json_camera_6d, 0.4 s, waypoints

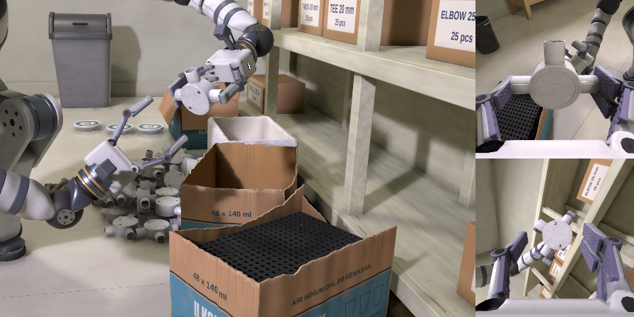R -133 -65 934, 74 -66 11, 65 75 11, 80. L -73 -115 974, -51 60 -62, -82 -10 57, 105. Camera 584, 2 -96 -29
{"right": {"position": [-0.133, -0.065, 0.934], "rotation": [0.156, 0.003, -0.988, 0.655, 0.748, 0.106], "gripper": 0.080}, "left": {"position": [-0.073, -0.115, 0.974], "rotation": [-0.279, -0.797, -0.535, -0.816, -0.097, 0.570], "gripper": 0.105}}

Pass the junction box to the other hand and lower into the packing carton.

{"right": {"position": [-0.179, -0.024, 0.927], "rotation": [0.154, 0.003, -0.988, 0.661, 0.743, 0.105], "gripper": 0.120}, "left": {"position": [-0.043, -0.090, 1.058], "rotation": [-0.533, -0.530, -0.660, -0.728, -0.110, 0.676], "gripper": 0.100}}
